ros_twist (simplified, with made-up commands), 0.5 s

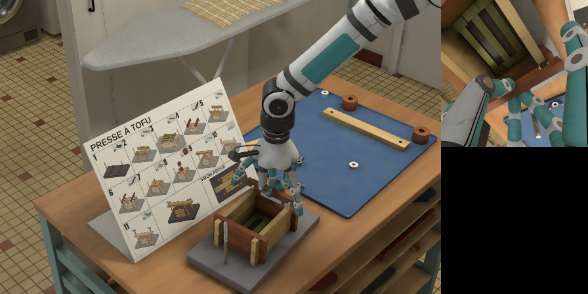R 580 305 120, 0 0 -100, -4 -100 0, 8, tips 0 -12 146, 89 -29 145, 6 10 145, -7 10 145, -89 -29 145. Base. Camera 15 1333 1086, 46 -67 -59, -82 -57 -1

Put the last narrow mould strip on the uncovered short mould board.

twist: {linear: {x: 0.001, y: -0.001, z: -0.024}, angular: {x: 0.00, y: 0.00, z: 0.00}}
gripper: {position: 0.000}
thumb: {thumb_x: 0.000, thumb_y: 0.000, thumb_z: 0.000}
index: {index_x: 0.000, index_y: 0.000, index_z: 0.000}
middle: {middle_x: 0.002, middle_y: -0.002, middle_z: 0.002}
ring: {ring_x: 0.000, ring_y: 0.000, ring_z: 0.000}
little: {little_x: 0.000, little_y: 0.000, little_z: 0.000}
cmd_vel: {linear: {x: 0.000, y: 0.000}, angular: {z: 0.000}}
